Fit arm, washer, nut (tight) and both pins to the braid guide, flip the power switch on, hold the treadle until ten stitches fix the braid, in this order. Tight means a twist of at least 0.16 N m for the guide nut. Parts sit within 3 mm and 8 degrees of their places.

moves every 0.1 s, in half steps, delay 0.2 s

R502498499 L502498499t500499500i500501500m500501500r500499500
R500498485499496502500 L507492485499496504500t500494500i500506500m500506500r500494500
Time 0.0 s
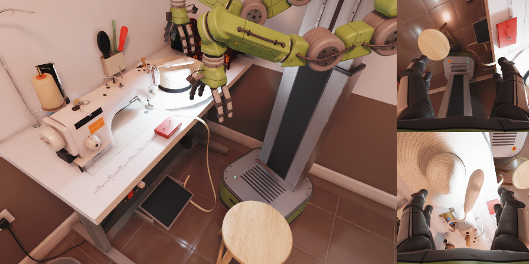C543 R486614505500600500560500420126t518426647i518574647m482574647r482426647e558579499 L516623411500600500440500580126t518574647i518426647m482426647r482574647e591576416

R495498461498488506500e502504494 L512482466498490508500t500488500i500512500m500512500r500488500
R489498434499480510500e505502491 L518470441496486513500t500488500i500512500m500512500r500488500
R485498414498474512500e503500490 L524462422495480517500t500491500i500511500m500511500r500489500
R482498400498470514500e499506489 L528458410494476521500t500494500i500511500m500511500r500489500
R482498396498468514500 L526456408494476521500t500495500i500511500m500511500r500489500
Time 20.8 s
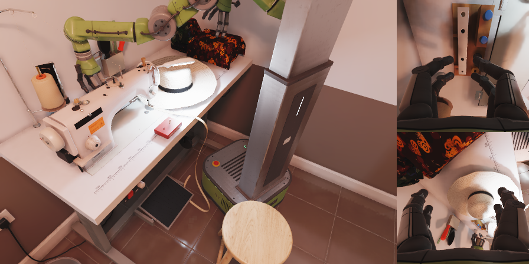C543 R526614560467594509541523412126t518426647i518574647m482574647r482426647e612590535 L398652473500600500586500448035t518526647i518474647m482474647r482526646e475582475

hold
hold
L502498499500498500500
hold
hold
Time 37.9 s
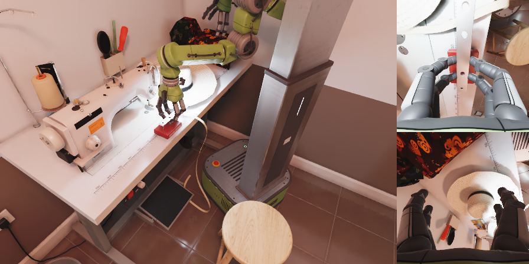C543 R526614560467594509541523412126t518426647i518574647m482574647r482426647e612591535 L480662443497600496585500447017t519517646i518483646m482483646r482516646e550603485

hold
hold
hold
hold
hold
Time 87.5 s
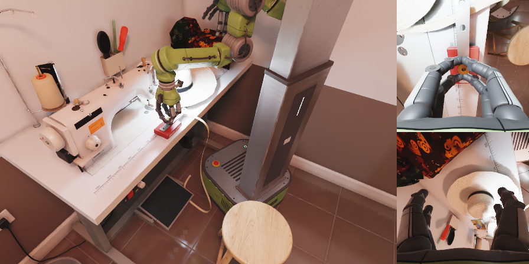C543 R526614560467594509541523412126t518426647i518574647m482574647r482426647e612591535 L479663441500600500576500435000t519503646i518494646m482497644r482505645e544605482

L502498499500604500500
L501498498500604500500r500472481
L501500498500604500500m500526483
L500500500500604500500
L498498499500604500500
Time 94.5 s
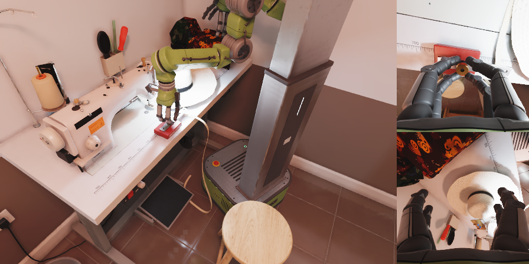C543 R526614560467594509541523412126t518426647i518574647m482574647r482426647e612591535 L479663442500600500541500591008t518512647i518488647m482488647r482512647e544606482

hold
L502498501500502500500t500496500i500504500m500504500r500496500
L502498501500504500500t500495500i500505500m500505500r500495500
L500498500499508502500t500495500i500505500m500506500r500495500
L500500500499512502500t500495500i500505500m500506500r500495500
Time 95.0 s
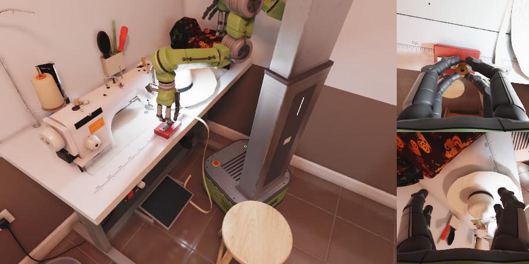C543 R526614560467594509541523412126t518426647i518574647m482574647r482426647e612591535 L479663442501600500542500591005t518510647i518489647m482489647r482511647e544606482

L502500501500520500500t500498499i500504498m500505498r500496498
L502500501500530500500t500491495i500514493m500515492r500486493
L500500500500548500500t500490494i500516491m500517490r500484491
L500498500500568500500t500491495i500514493m500515492r500486493
L500498500500588500500t500484491i500525485m500525485r500475485
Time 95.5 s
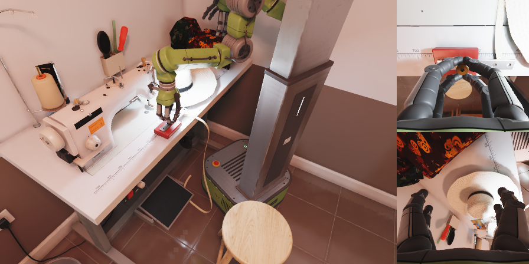C543 R526614560467594509541523412126t518426647i518574647m482574647r482426647e612591535 L479664441500600500559500581000t518505646i518494646m482494646r482506646e544606482

L498498499500602500500t500480488i500530480m500530480r500470480
L499498502500608500500
L499498502500608500500m500529481
L499498502500608500500
L499498502500608500500
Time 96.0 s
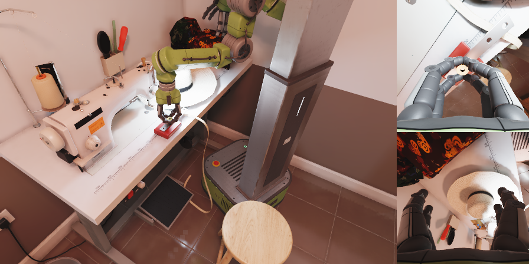C543 R526614560467594509541523412126t518426647i518574647m482574647r482426647e612591535 L479664441500600500600500507000t518504645i518495645m482496645r482506645e544605482

L499498502500610500500
L499498502500610500500
L499498502500610500500
L501498502500608500500r500470481
L502498501500608500500
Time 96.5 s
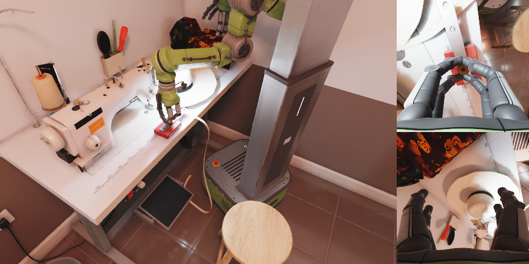C543 R526614560467594509541523412126t518426647i518574647m482574647r482426647e612591535 L479664441500600500559500419000t519504645i518495645m482496645r482506645e544605482

L501498498500608500500
L501498498500608500500
L501498498500608500500
L498498499500608500500
L498498499500608500500
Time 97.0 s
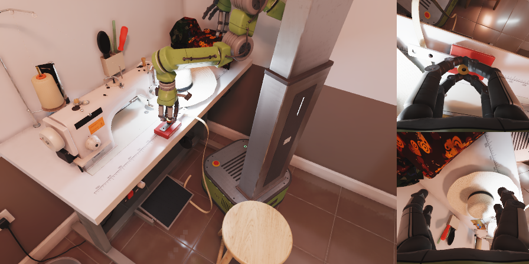C543 R526614560467594509541523412126t518426647i518574647m482574647r482426647e612591535 L479664442500600500463500407000t519504645i518495645m482496645r482505645e544604482

L498498499500608500500
L498498499501608502500i500530481
L498498501501608502500
L498498501500608500500
L499500502500608500500
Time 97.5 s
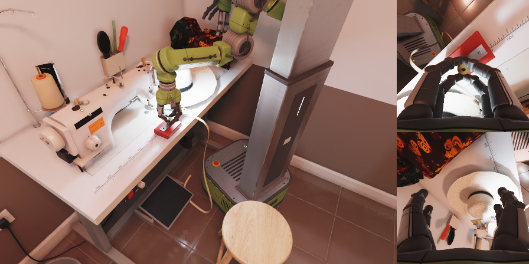C543 R526614560467594509541523412126t518426647i518574647m482574647r482426647e612591535 L479664441500600500402500482000t519504645i518495645m482496645r482505645e544603482

L499500502500608500500
L499500502500608500500
L501500502500608500500
L502500501500608500500
L500500500500606500500
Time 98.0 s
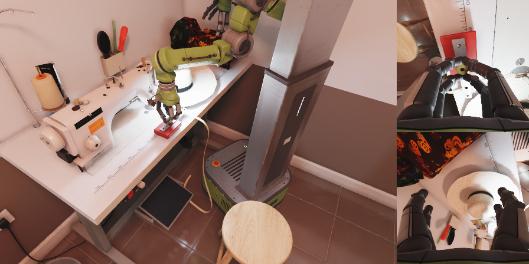C543 R526614560467594509541523412126t518426647i518574647m482574647r482426647e612591535 L479664441500600500432500574000t519503644i518496645m482496645r482505645e544601482

L500500500502594501500
L500500500502576501500
L500500500500544500500
L500498500500516500500
hold
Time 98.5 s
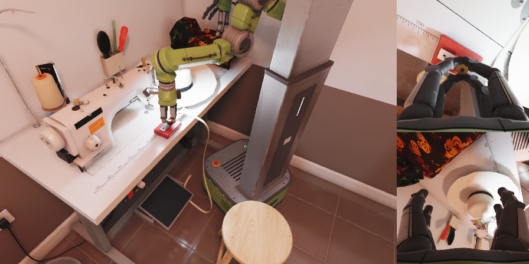C543 R526614560467594509541523412126t518426647i518574647m482574647r482426647e612591535 L479664441500600500509500600000t519504645i518495645m482497645r482503645e544600482

Le501520502
hold
hold
L500500500500474500500m500527482
L500500500500446500500t500487493i500522487m500519488r500480488
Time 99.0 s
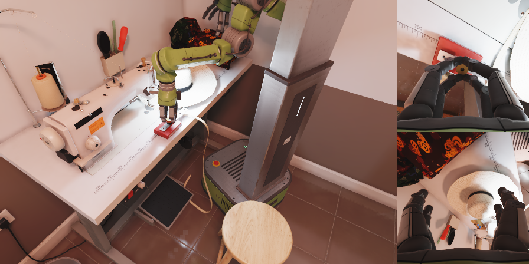C543 R526614560467594509541523412126t518426647i518574647m482574647r482426647e612591535 L479664441500600500512500599000t519504645i518495645m482497645r482504645e544600482

L500498500500420500500t500498498i500506496m500504497r500495497
L500500500500404500500t500507501i500495500m500493501r500507501
L499500502500396500500t500509502i500491502m500493501r500509502
L499498502498396499500t499509502i500489503
L502498501498396499500t500504501i500491503m500497501r500505502
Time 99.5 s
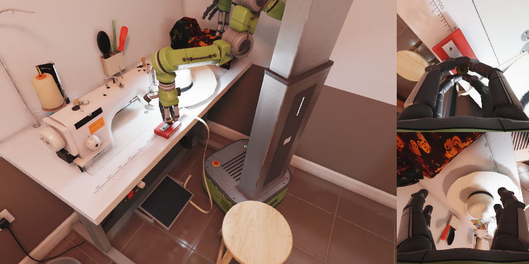C543 R526614560467594509541523412126t518426647i518574647m482574647r482426647e612591535 L479664441500600501450499587000t519507645i518496644m482492645r482506645e544601482

L502500501500396500500t500501501i500495502r500502501
L502500499500396500500t500499500i500500501
L502500499500396500500i500502500
L502500501500394500500
L500498500500394500500
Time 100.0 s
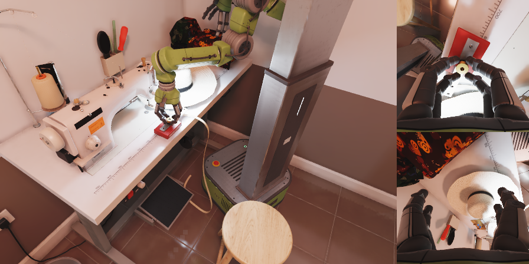C543 R526614560467594509541523412126t518426647i518574647m482574647r482426647e612591535 L479664442500600500400500508010t519513647i518486647m482488647r482512647e544602482

L500498500500396500500i500501499
L502500501500396500500
L502500501500396500500
L502498501500396500500
L501498498500396500500
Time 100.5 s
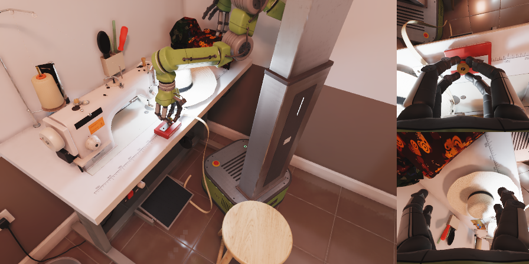C543 R526614560467594509541523412126t518426647i518574647m482574647r482426647e612591535 L479664442500600500438500421008t518512646i518488646m482488647r482512647e544603482

L501500498500396500500
L502500501500396500500
L502498501500396500500
L500498500500396500500
L500498500500396500500
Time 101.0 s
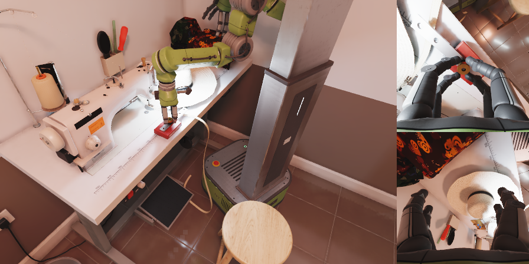C543 R526614560467594509541523412126t518426647i518574647m482574647r482426647e612591535 L479664442500600500530500405008t518512646i518488646m482488647r482512647e544604482

L502500501500394500500
L502500501500396500500
L502500501500396500500
L501498498500396500500
L502498499500396500500
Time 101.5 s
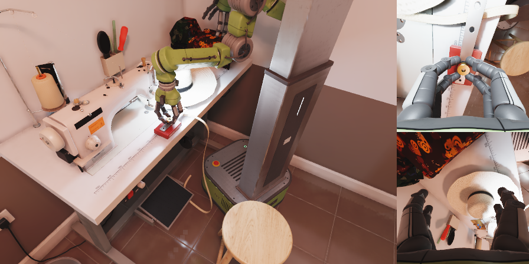C543 R526614560467594509541523412126t518426647i518574647m482574647r482426647e612591535 L479664442500600500596500472008t518512646i518488646m482488647r482512647e544605482

L502500501500396500500
L500500500499396502500
L500498500499398502500
L502498499500408500500
L502500501500424500500
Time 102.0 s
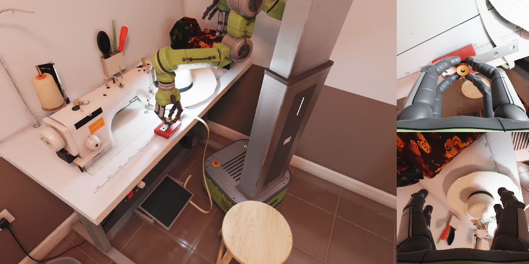C543 R526614560467594509541523412126t518426647i518574647m482574647r482426647e612591535 L479664442500600500577500564008t518512646i518488646m482488647r482512647e544605482

L502500501500456500500
hold
hold
hold
L502500501500502500500t500495500i500504500m500505500r500495500
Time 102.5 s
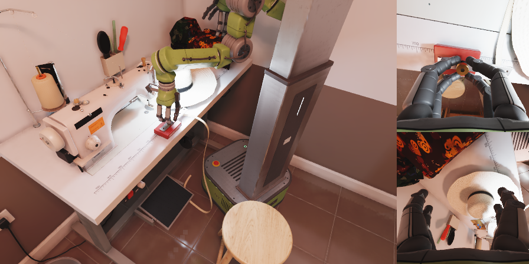C543 R526614560467594509541523412126t518426647i518574647m482574647r482426647e612591535 L479664441500600500542500591008t518512646i518488646m482488647r482512647e544606482

L502500501500504500500
L502498501500508500500i500504500m500505500r500494500
L500498500500512500500t500495500i500505500m500506499r500494499
L500500500500520500500t500499500i500501500m500502499r500498499
L502500501500530500500t500494497i500509496m500511495r500490495
L502498501500550500500t500486493i500521489m500522489r500478489
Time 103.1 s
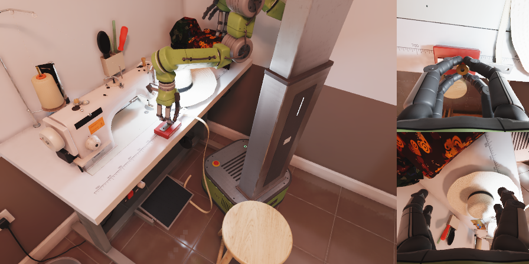C543 R526614560467594509541523412126t518426647i518574647m482574647r482426647e612591535 L479664441500600500547500588000t518507647i518492647m482491647r482507647e544606482

L500498500500568500500t500478487i500531480m500532480r500468480
L500498500502588501500t500484492i500523487m500524487r500476487
L500498500502602501500t500479487i500531480m500531479r500468479
L499498502500606500500
L499498502499608502500
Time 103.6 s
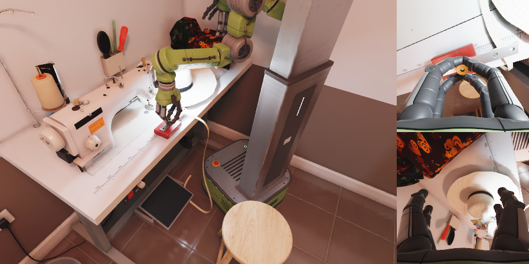C543 R526614560467594509541523412126t518426647i518574647m482574647r482426647e612591535 L479664441501600500585499552000t518504646i518494646m482495646r482505646e544605482

L499500502500608500500m500531480
L499498502500608500500
L499498502500608500500
L499500502500608500500
L499498502500608500500
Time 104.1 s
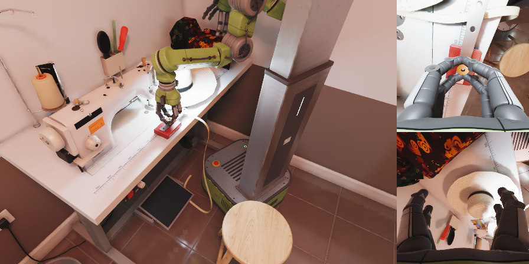C543 R526614560467594509541523412126t518426647i518574647m482574647r482426647e612591535 L479664441500600500590500456000t518504645i518494646m482496646r482505646e544605482

L499498502500608500500
L500500500500608500500
L500498500500608500500
L500498500500608500500
L500500500500608500500
